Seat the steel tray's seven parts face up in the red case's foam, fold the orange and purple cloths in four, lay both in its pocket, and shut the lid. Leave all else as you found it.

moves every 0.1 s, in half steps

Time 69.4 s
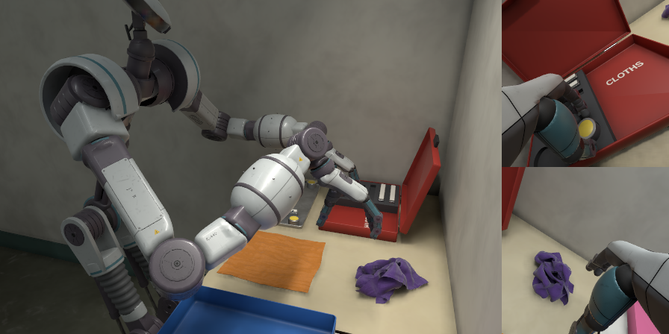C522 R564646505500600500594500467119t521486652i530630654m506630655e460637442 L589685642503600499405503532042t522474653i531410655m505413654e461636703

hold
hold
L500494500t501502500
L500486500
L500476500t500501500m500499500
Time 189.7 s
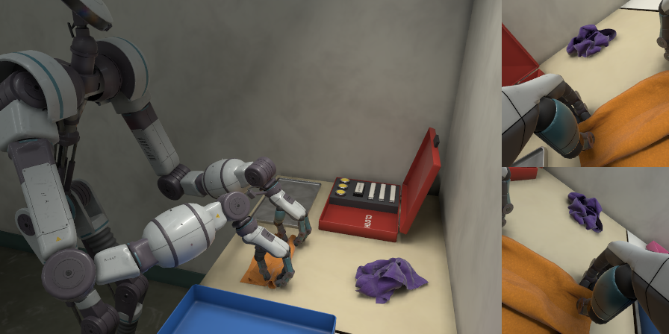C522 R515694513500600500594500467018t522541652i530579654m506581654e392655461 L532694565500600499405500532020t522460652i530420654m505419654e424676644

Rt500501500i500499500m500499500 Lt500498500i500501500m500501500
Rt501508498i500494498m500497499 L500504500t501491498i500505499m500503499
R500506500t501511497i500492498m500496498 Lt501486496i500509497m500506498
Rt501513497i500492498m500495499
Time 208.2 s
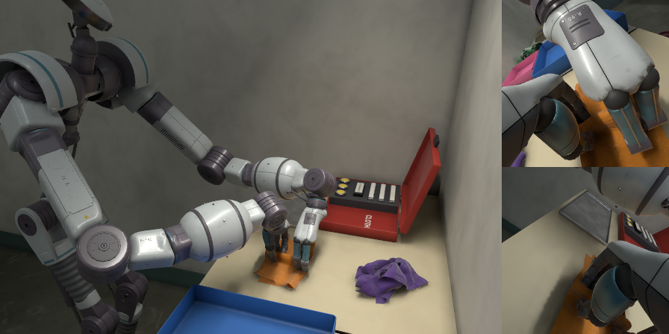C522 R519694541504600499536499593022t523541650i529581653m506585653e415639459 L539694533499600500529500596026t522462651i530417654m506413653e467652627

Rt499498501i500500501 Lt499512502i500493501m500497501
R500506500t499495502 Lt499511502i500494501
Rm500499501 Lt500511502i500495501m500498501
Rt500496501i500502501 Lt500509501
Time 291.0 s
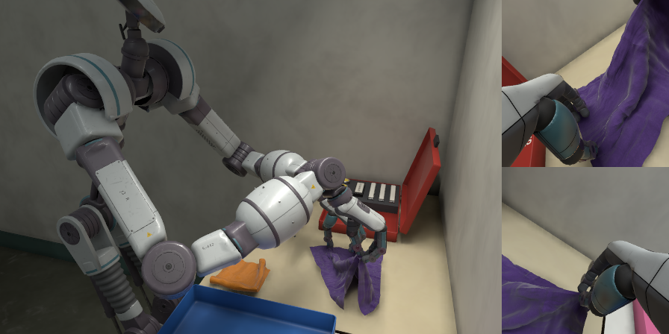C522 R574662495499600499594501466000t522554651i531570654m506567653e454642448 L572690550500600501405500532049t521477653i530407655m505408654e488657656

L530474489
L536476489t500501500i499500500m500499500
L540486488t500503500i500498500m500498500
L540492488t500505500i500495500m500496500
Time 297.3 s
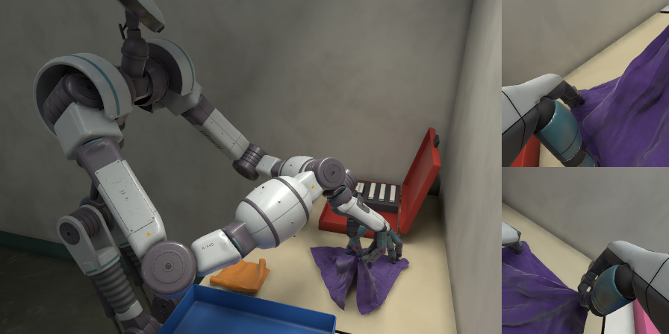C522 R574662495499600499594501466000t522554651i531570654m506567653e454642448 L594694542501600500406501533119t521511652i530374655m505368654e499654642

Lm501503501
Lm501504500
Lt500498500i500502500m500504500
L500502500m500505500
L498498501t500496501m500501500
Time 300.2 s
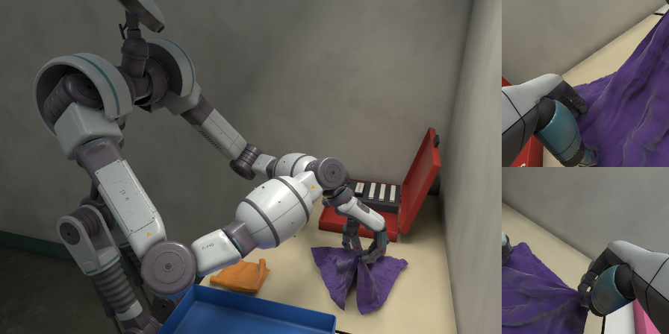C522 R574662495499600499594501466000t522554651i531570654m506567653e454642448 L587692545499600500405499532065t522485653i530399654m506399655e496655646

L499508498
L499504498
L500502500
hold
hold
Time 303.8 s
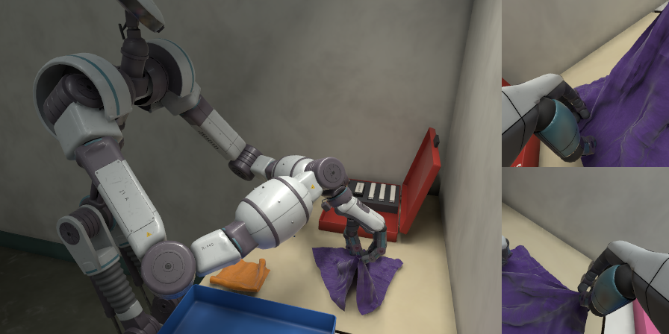C522 R574662495499600499594501466000t522554651i531570654m506567653e454642448 L587694544500600500405500532039t522470653i530411654m506410654e495656645

Li500493501m500497502
Li500498500
hold
Li500501500m500497501
Lt500499500i500502500m500498501
L500506500m500499501
hold
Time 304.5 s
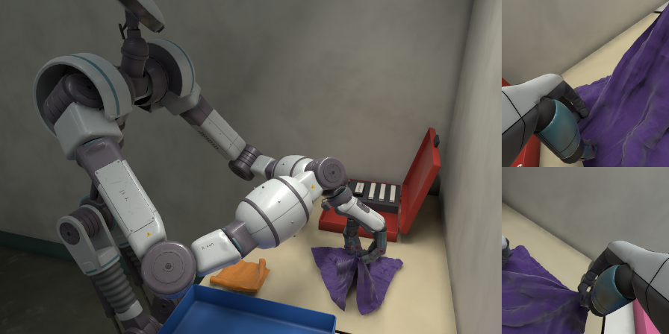C522 R574661495499600499594501466000t522554651i531570654m506567653e454642448 L587694544500600500405500532045t521474653i530409655m506409655e495656646

L500508500
Lm500500501
Lt500498500i500501500m500501500
L500510500t500493499i500505499m500502499
Lt501487498i500508499m500504499
Lt501486497i500508498m500504499
Lt501486497i500508498m500505499
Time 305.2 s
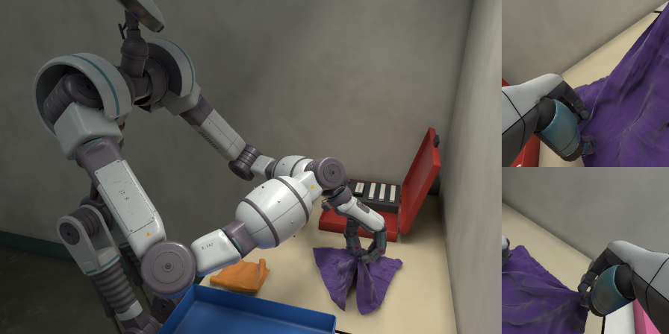C522 R574662495499600499594501466000t522554651i531570654m506567653e454642448 L587694544500600500405500532029t522464652i530416654m506413653e495656645

Li500506499m500504500
Lm500503500
L498506501t500499500m500502501
L498508501t500502501i500500501
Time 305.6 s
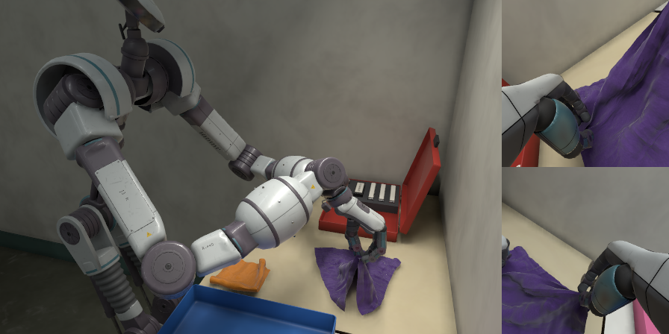C522 R574662495499600499594501466000t522554651i531570654m506567653e454642448 L588694544500600500405500532016t522457650i530421653m506419652e495656645

Lt499504502i500499501
L499510503t499505502i500498501
Lm500500501
Lt500505501i500497501m500499501
L498510501t500506501
Lt499507502i500497502m500498502
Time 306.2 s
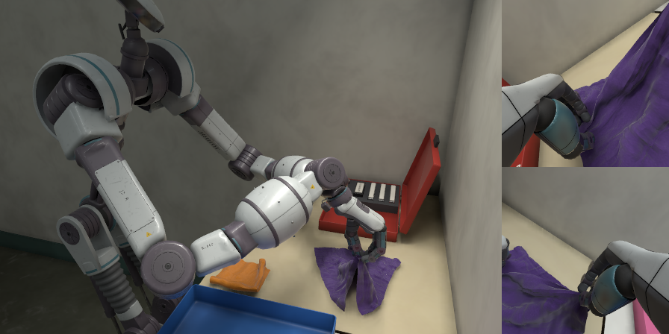C522 R574662495499600499594501466000t522554651i531570654m506567653e454642448 L587694544500600500405501532021t522461652i529421653m506419653e495656645

Li500496501m500497501
L501510502t500503501i500497501m500498501
L501510502t500495499i500502499m500501500
Lt501490498i500506499m500503500
Lt501488497i500508498m500503499
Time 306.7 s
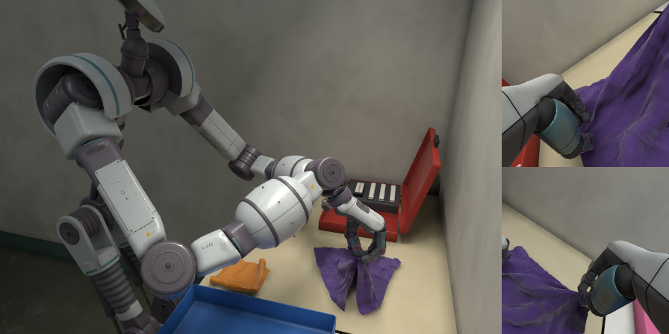C522 R574662495499600499594501466000t522554651i531570654m506567653e454642448 L587694544500600500405500532019t522460652i529422653m506419653e495656645

L500508500t501488497i500507498m500503499
Lt500492498i500506499m500503500
L498506501t500494498i500504499
Lt500496499i500504500m500502501
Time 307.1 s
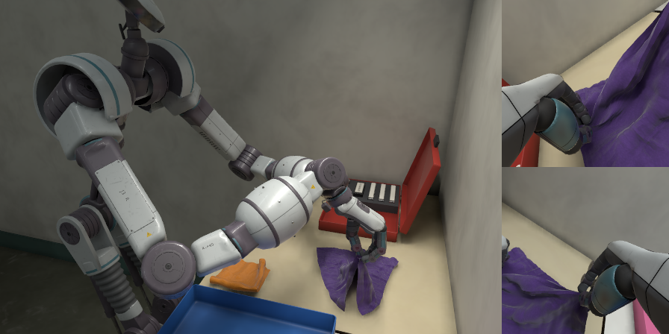C522 R574662495499600499594501466000t522554651i531570654m506567653e454642448 L588694544500600500405500532003t522449649i529428652m506424652e495656645

L499508503m500502500
Lt500499501i500502500m500501501
L498510501t500502501i500501500
Lt500504502i500499501
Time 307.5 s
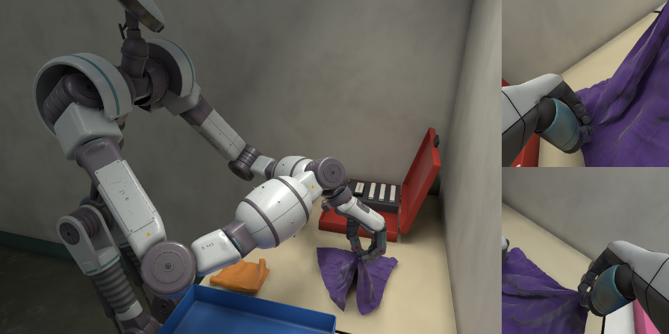C522 R574661495499600499594501466000t522554651i531570654m506567653e454642448 L588694544500600500405500532001t522449650i529429653m506426652e495656645

hold
Lt500504501i500497501m500498501
Lt500499500i501500500m500500501
hold
Lt500493498i500504499m500502500
L501510502t501490497i499506498m500503500
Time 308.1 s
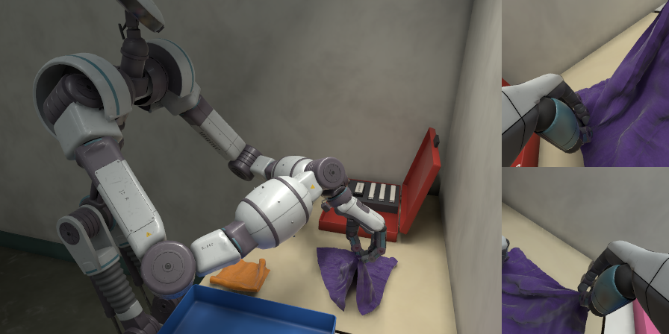C522 R574662495499600499594501466000t522554651i531570654m506567653e454642448 L587694544500600500405500532000t522450651i530431653m506427652e495656645

L501508502i499506498
Lt501491497m500502500
Li500506498
Lt501491497
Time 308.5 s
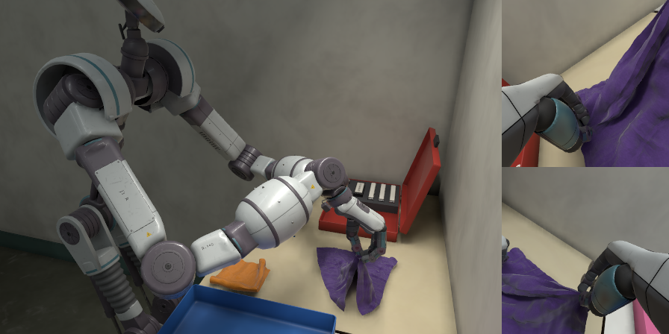C522 R574661495499600499594501466000t522554651i531570654m506567653e454642448 L587694544500600500405500532000t522449651i530431653m506429652e495656645

Li500507498m500501500
L500510500
Lm500502500
Lt501490497
hold
L499510503i500507498
hold
Lt501489496m500502499
L500510500i499508497
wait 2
L501506502
L501502502
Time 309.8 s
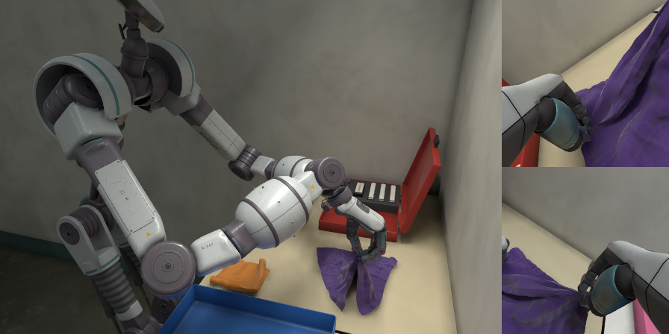C522 R574662495499600499594501466000t522554651i531570654m506567653e454642448 L587694544500600500405500532000t522449651i529431653m506431652e495656645

L501494504
R503500501501498497500 L501482504
L502470506
L504464505m500501500
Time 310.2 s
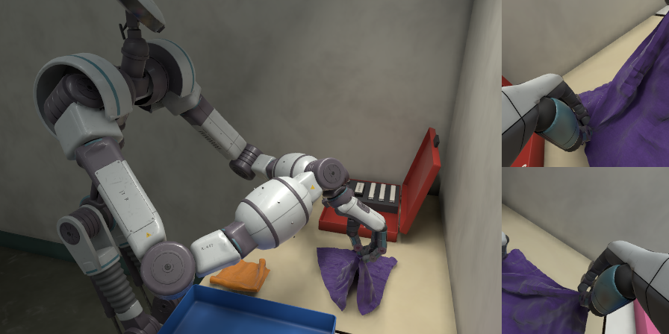C522 R574661495500600500594500467000t522554651i531570654m506567653e454642448 L588690545500600500405500532000t522449651i529431653m506431652e495656646

L504462507
L507460508
R500500500 L507460510
L509462510
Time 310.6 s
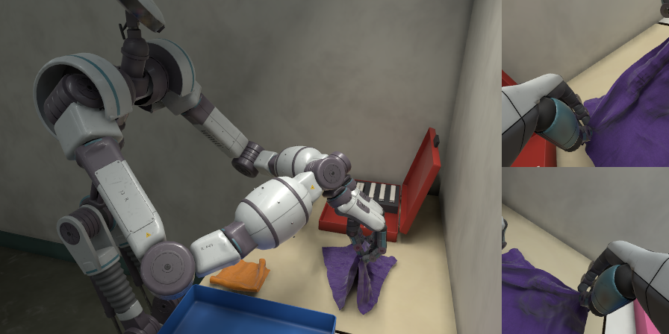C522 R574661495500600500594500467000t522554651i531570654m506567653e454642448 L589682547500600500405500532000t522449651i529431653m506431652e498653647

R500496500 L507464510
L507460508
R501496502500498500500 L507458508
R498496501 L506460506
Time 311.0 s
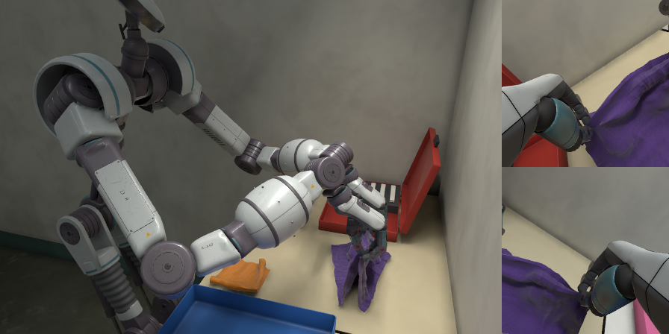C522 R574661495500600500595500468000t522554651i531570654m506567653e454642448 L591674549500600500405500532000t522449651i529431653m506431652e500651648

R498492501 L506462505
R500492500 L506460505
R500490500 L508458504e520480502
R500490500 L506460505
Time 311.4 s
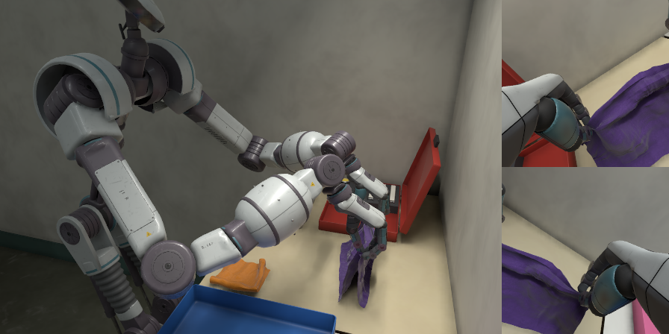C522 R574659495500600500595500468000t522554651i531570654m506567653e454641448 L592666549500600500405500532000t522449651i529431653m506431652e503648648

R500486500 L505460503
R498486501 L503460503
R500480500 L503458503
R500476500 L503460503
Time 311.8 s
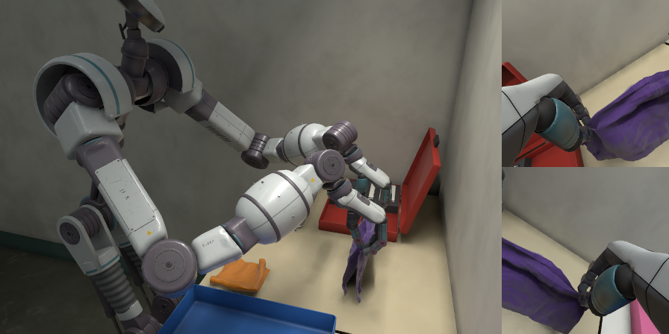C522 R574655495500600500595500468000t522554651i531570654m506567653e455640447 L592657550500600500405500532000t522449651i529431653m506431652e506645648

R500470500 L503460501
R500468500 L503462501
R500470500 L502468499
R500474500 L502474499
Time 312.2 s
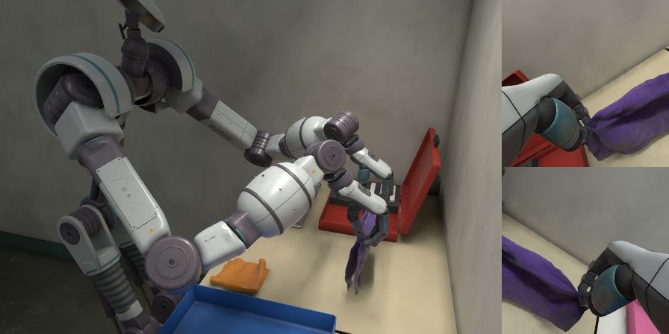C522 R574649495500600500595500468000t522554651i531570654m506567653e457638447 L593650550500600500405500532000t522449651i529431653m506431652e509643647

R500482500 L502480499
R500488500 L500488500
R500496500
hold
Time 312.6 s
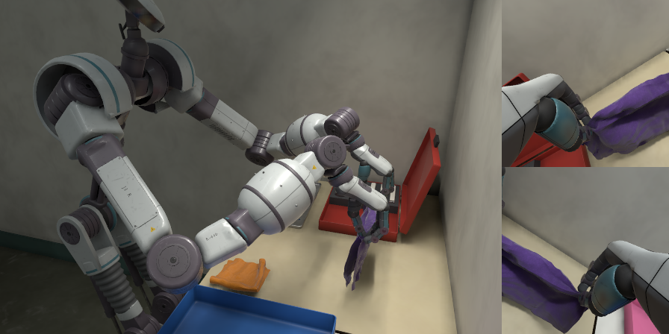C522 R574647495500600500595500468000t522554651i531570654m506567653e458637447 L593648550500600500405500532000t522449651i529431653m506431652e510642646

L500500500
hold
hold
hold
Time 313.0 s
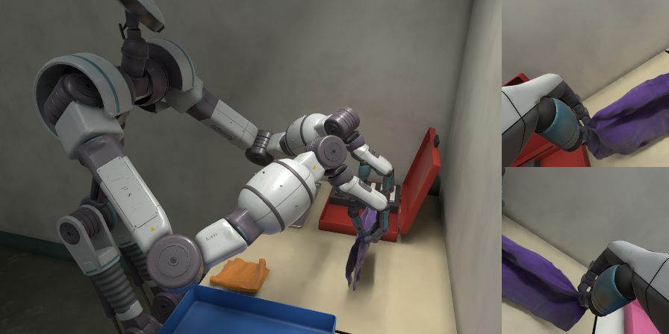C522 R574647495500600500595500468000t522554651i531570654m506567653e458637447 L593648550500600500405500532000t522449651i529431653m506431652e510642646

hold
hold
hold
hold
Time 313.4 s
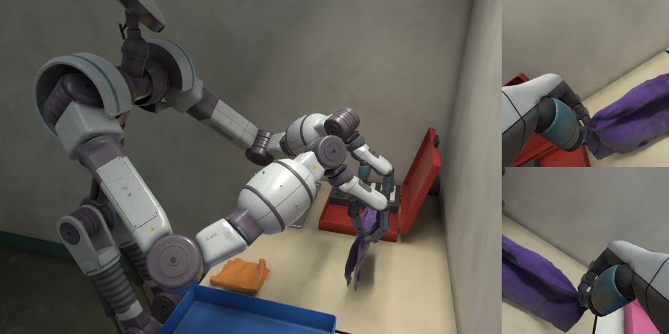C522 R574647495500600500595500468000t522554651i531570654m506567653e458637447 L593648550500600500405500532000t522449651i529431653m506431652e510642646

hold
hold
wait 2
R498504501 L498502501
R494508502 L494506502
